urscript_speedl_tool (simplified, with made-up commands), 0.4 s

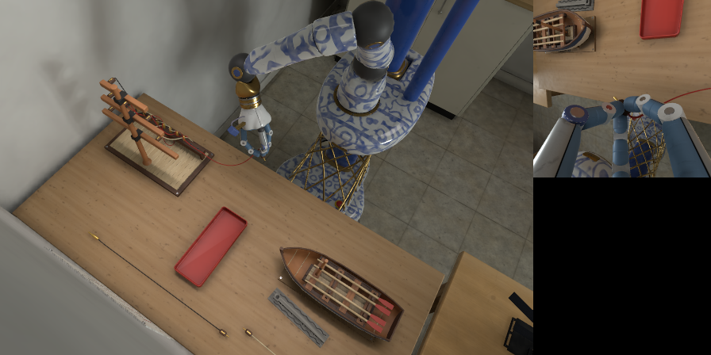R 38 935 581, 23 86 -46, -36 52 77, 4, tips 0 -6 143, 12 4 145, -12 4 145. Base. Camera 1152, 5 88 47, 100 -6 0

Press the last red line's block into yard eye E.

speedl(in_tool([0.036, -0.018, -0.206, 0.06, 0.35, 0.60]), a=5)
rq_move(251)
set_thumb([0.000, -0.004, -0.001])
set_index([0.000, 0.000, 0.000])
set_middle([0.000, 0.000, 0.000])
set_base([0.000, 0.000, 0.000])
